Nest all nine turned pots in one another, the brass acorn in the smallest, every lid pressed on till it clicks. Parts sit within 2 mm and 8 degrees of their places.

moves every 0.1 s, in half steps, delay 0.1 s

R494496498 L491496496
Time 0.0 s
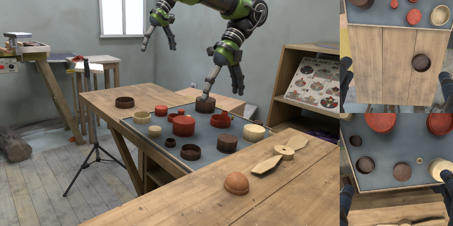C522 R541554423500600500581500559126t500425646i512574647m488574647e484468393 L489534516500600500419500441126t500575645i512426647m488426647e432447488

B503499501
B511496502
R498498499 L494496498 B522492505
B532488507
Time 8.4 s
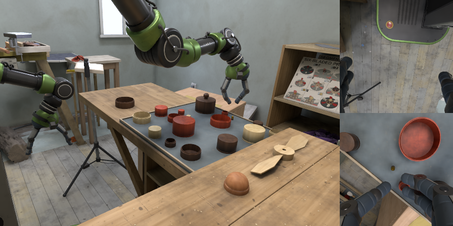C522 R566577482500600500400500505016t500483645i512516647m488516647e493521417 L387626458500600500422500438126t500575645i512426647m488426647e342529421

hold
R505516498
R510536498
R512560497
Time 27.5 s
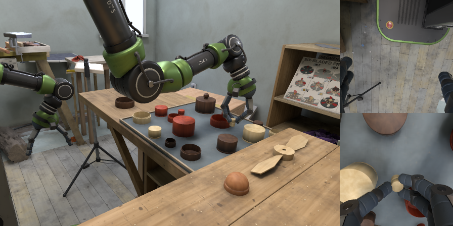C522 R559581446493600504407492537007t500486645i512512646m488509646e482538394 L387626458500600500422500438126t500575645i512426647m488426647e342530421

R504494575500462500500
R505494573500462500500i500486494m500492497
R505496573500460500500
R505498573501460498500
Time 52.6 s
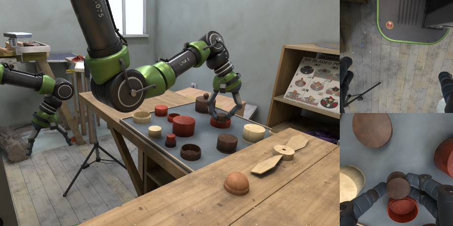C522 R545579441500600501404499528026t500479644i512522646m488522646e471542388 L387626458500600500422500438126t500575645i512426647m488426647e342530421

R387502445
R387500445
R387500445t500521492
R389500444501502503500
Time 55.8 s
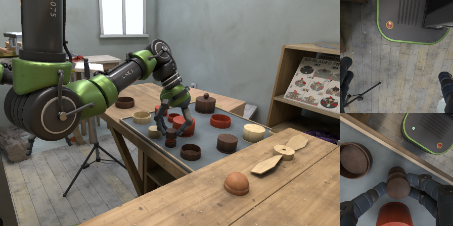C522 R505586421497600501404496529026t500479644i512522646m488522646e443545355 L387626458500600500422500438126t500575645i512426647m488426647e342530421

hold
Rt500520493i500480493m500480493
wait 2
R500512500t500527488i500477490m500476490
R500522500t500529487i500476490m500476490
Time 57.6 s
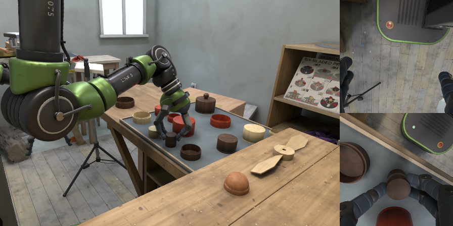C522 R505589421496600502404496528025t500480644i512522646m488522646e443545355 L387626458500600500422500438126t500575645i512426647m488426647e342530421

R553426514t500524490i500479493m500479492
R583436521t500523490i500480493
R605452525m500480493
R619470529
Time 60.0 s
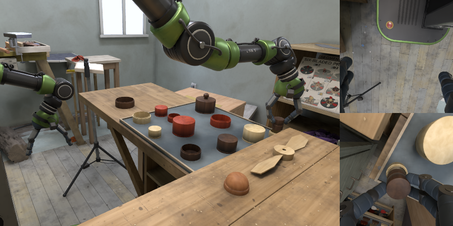C522 R599581445496600502404496528026t500480644i512522646m488522646e511516404 L387626458500600500422500438126t500575645i512426647m488426647e342529421

hold
hold
R496498498
R496496498
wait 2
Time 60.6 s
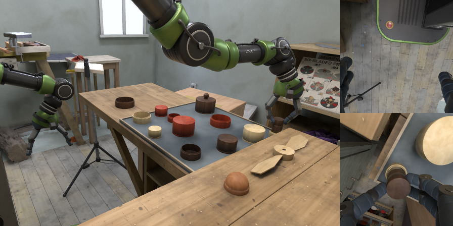C522 R599581445496600502404496528026t500480644i512522646m488522646e511517404 L387626458500600500422500438126t500575645i512426647m488426647e342530421

hold
R498498499
R498502499
R499508497501500503500
R499510497502500505500
R499510497
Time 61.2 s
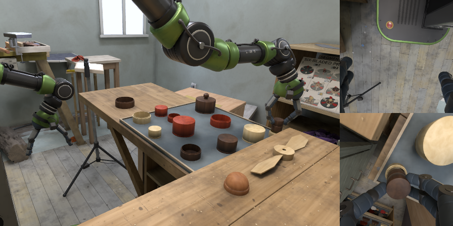C522 R599582445495600502404495528026t500480644i512522646m488522646e511517404 L387626458500600500422500438126t500575645i512426647m488426647e342530421

R498508499
R498508499
R500506500
R498506499
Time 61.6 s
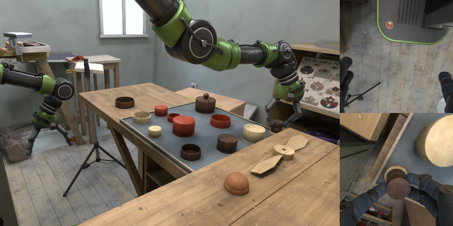C522 R599584445494600503404493528026t500480644i512522646m488522646e512515404 L387626458500600500422500438126t500575645i512426647m488426647e342530421

R498506499
R498508499
R498508499
R499508497
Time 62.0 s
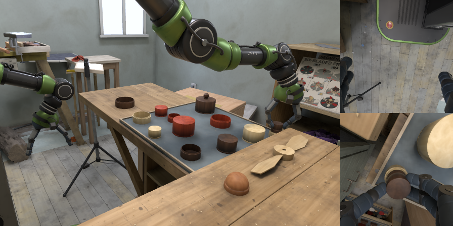C522 R599586445494600503404493528026t500480644i512522646m488522646e512515404 L387626458500600500422500438126t500575645i512426647m488426647e342530421

R497508496
R497508496
R496508498
Rt500521492i500480493
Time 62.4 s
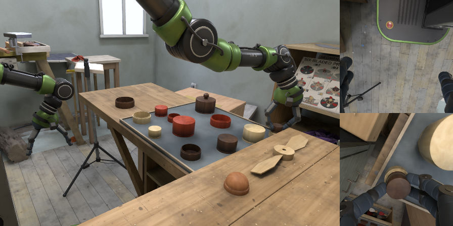C522 R599588444494600503404493528026t500480644i512522646m488522646e512515404 L387626458500600500422500438126t500575645i512426647m488426647e342530421

hold
hold
Rt500518493i500483494m500483494
R498500499500498500500t500508498i500493498m500493498
Rt500499500i500501500m500501500
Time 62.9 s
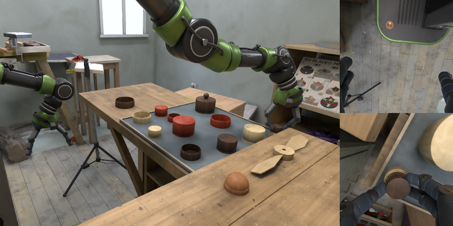C522 R599588444494600503404493528026t500479644i512522646m488522646e513515404 L387626458500600500422500438126t500575645i512426647m488426647e342530421

Rt500498500i500502500m500502500
Rt500497500i500503500m500503500
R498496499t500497500i500504500m500504500
R498480499t500489501i500511500m500511500
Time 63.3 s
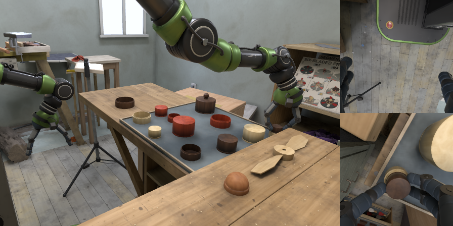C522 R599588444494600503404493528031t500476644i512524646m488525647e513515404 L387626458500600500422500438126t500575645i512426647m488426647e342530421

R494462499500502500500i500509500m500509500
R475444497
R450438494t500496500
R415450493501500498500t500498500
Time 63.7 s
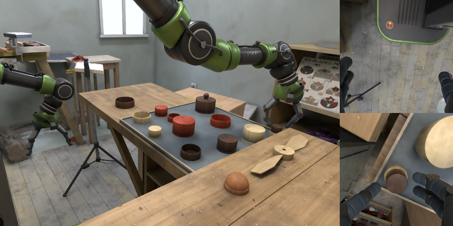C522 R598583444494600503404493528050t500467645i512533646m488533647e511517404 L387626458500600500422500438126t500575645i512426647m488426647e342530421

R389468492499500497500
R372486491
R366494488498500499500
R366498488498500499500
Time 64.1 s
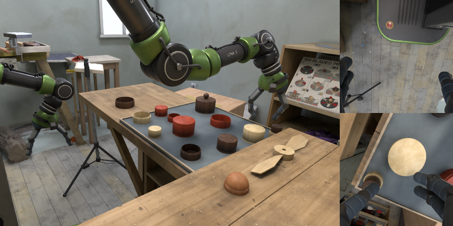C522 R581576443496600503404495529052t500465645i512534646m488534647e496530398 L387626458500600500422500438126t500575645i512426647m488426647e342530421

R366500490
R367502491498500499500
R368502489
R366502488498498499500
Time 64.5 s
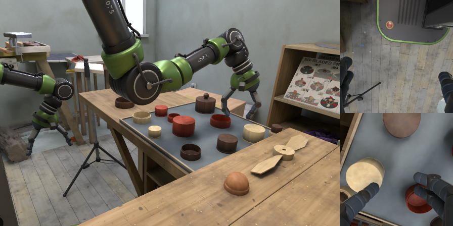C522 R558576441497600503404497529052t500465645i512534646m488534647e479539391 L387626458500600500422500438126t500575645i512426647m488426647e342530421

R366500488498500499500
R366500490498500499500
R367500491498500499500
R368500489
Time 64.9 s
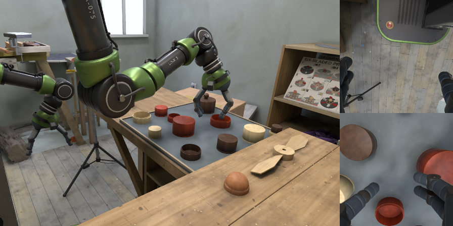C522 R535576440499600502404498528052t500465645i512534646m488534647e464544382 L387626458500600500422500438126t500575645i512426647m488426647e342530421

R368500489498500499500
R368502489498500499500
R370504490
R383510491
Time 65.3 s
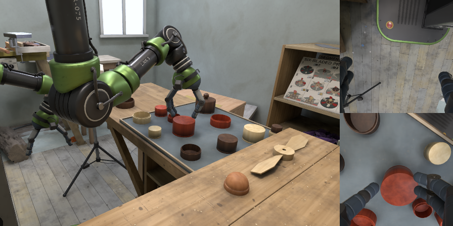C522 R512576438500600501404500528052t500465645i512534646m488534647e454546371 L387626458500600500422500438126t500575645i512426647m488426647e342530421

R400518491
R430526494499500502500
R458528496
R480520500
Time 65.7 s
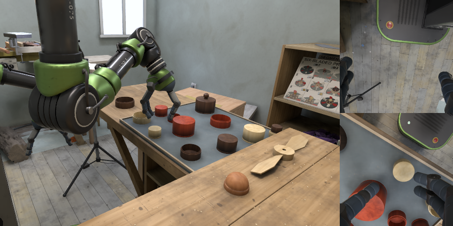C522 R494579436501600500404500528052t500465645i512534646m488534647e450546362 L387626458500600500422500438126t500575645i512426647m488426647e342530421

R491510500500500500500
hold
hold
R501500498
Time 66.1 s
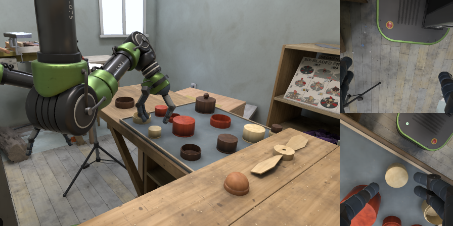C522 R491582436501600500404500528052t500465645i512534646m488534647e450546361 L387626458500600500422500438126t500575645i512426647m488426647e342530421

hold
hold
R502500501
R503500499
hold
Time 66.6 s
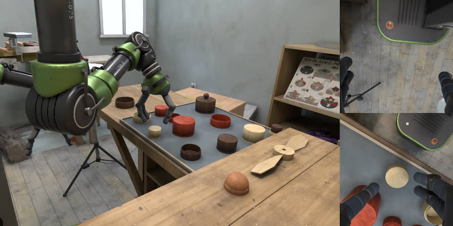C522 R491582436501600500404500528052t500465645i512534646m488534647e450546361 L387626458500600500422500438126t500575645i512426647m488426647e342530421

hold
R500500500
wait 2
R500510500
R500522500
R498536499
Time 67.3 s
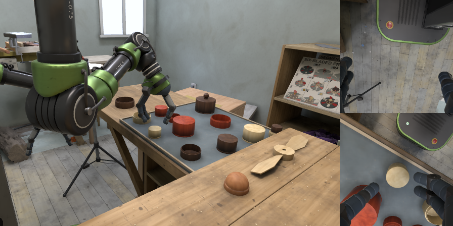C522 R491582436501600500404500528052t500465645i512534646m488534647e450546361 L387626458500600500422500438126t500575645i512426647m488426647e342530421

R498544499
R500540500
R500530500
R500518500
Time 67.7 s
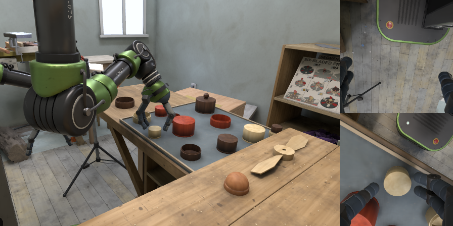C522 R491589436500600500404500528052t500465645i512534646m488534647e449546360 L387626458500600500422500438126t500575645i512426647m488426647e342530421

hold
hold
hold
R501500498t500504500i500496500m500496500
R501502498t500505500i500495500m500495500
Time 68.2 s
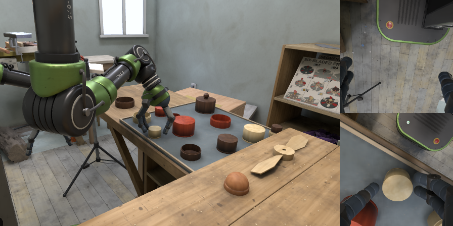C522 R491591436500600500404500528052t500465645i512534646m488534647e449546359 L387626458500600500422500438126t500575645i512426647m488426647e342530421

Rm500495500
R500502500t500505500i500495500m500495500
Rt500505500i500495500m500495500
Ri500495500m500495500
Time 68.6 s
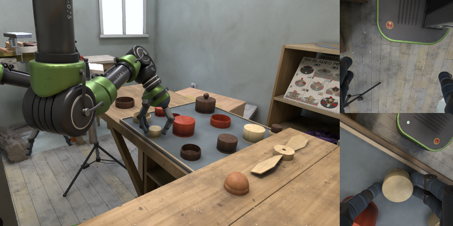C522 R491592436500600500404500528041t500471645i512529647m488529647e449546359 L387626458500600500422500438126t500575645i512426647m488426647e342530421

Rt500500501i500499500m500499500
R500496500t500510497i500492498m500492498
R500482500t500522492i500484495m500484495
R504462500t500529487i500478492m500478492
R523440502t500527489i500478493
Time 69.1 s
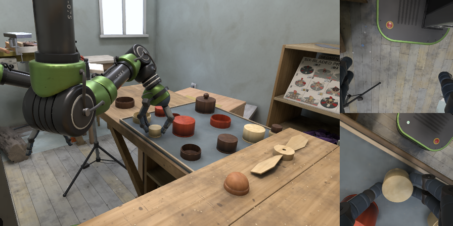C522 R491590436501600500404500528036t500474645i512527646m488527646e449546359 L387626458500600500422500438126t500575645i512426647m488426647e342530421

R545426503i500477492m500476492
R575426504499500502500
R601436506
R620454508
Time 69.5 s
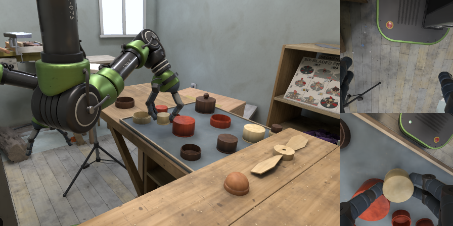C522 R500578437500600500404500528035t500475644i512527646m488527646e450546365 L387626458500600500422500438126t500575645i512426647m488426647e342530421

R628468509
R631480508
R631486508
R631492508
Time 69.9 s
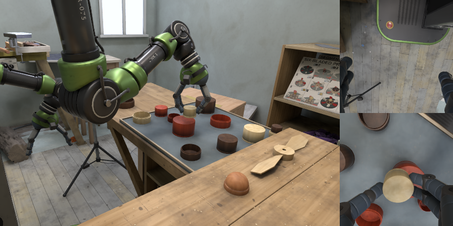C522 R523572439499600500404499528035t500475644i512527646m488527646e458546377 L387626458500600500422500438126t500575645i512426647m488426647e342530421

R633496509500500500500
R633498509
R633498509
R633500509503500499500
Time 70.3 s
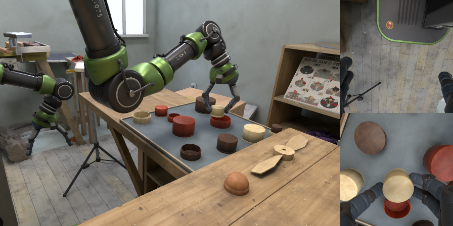C522 R547572440498600500404498528035t500475644i512527646m488527646e470542387 L387626458500600500422500438126t500575645i512426647m488426647e342530421

R633500509
R631500508
R631498508
R630500510
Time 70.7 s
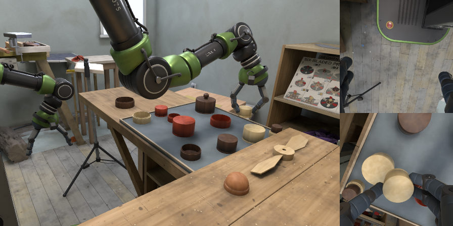C522 R570572442498600500404498528035t500475644i512527646m488527646e486536395 L387626458500600500422500438126t500575645i512426647m488426647e342530421

R627506511
R615518510
R593528508
R562534505
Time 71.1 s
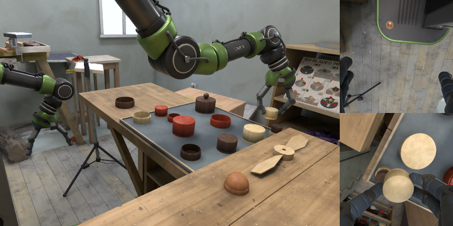C522 R593574444497600500404497528035t500475644i512527646m488527646e503524401 L387626458500600500422500438126t500575645i512426647m488426647e342530421

R533534505
R513524501
hold
R497502501
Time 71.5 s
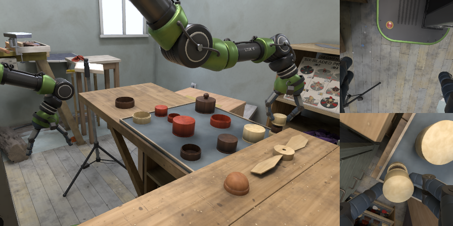C522 R599579444498600501404498528035t500475644i512527646m488527646e510518404 L387626458500600500422500438126t500575645i512426647m488426647e342530421

hold
hold
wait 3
R496498500
hold
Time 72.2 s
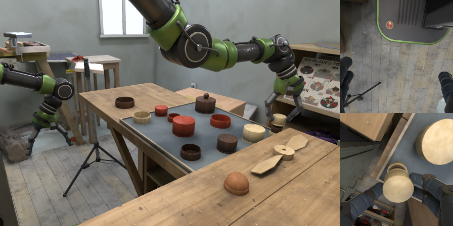C522 R599579444498600501404498528035t500475644i512527646m488527646e509518404 L387626458500600500422500438126t500575645i512426647m488426647e342530421

hold
hold
hold
R499502497501500503500
R499506497
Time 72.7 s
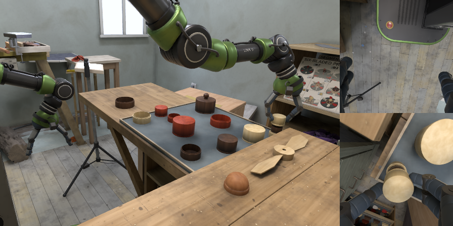C522 R599579445498600501404498528035t500475644i512527646m488527646e509518404 L387626458500600500422500438126t500575645i512426647m488426647e342530421

R499510497
R498508499
R498506499
R498506499
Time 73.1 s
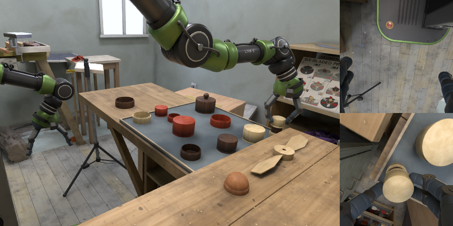C522 R599581444497600501404497528035t500475644i512527646m488527646e510517404 L387626458500600500422500438126t500575645i512426647m488426647e342530421

R498508499
R498508499
R498506499
hold
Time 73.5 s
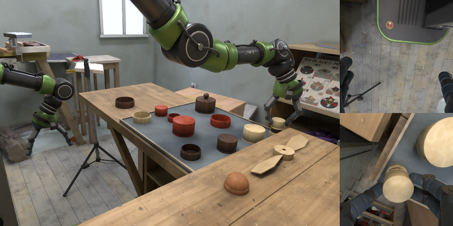C522 R599583444497600501404497528035t500475644i512527646m488527646e510517404 L387626458500600500422500438126t500575645i512426647m488426647e342530421

hold
hold
R498514499t500527490i500474491m500474491
R498528499t500528489i500473490m500473490
R498532499
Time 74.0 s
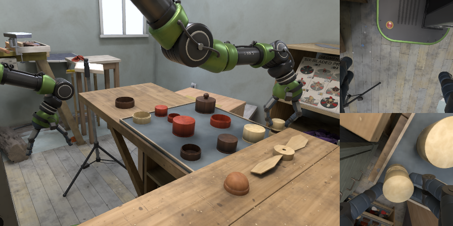C522 R599585444497600501404497528035t500475644i512527646m488527646e510517404 L387626458500600500422500438126t500575645i512426647m488426647e342530421

R498524499t500529488
R498518499
R496518498
R496518498
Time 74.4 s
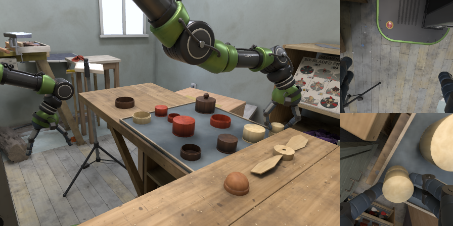C522 R599588444498600501404497528035t500475644i512526646m488526646e511516404 L387626458500600500422500438126t500575645i512426647m488426647e342529421

hold
hold
R496488498
R491458500t500527490i500475491m500474491
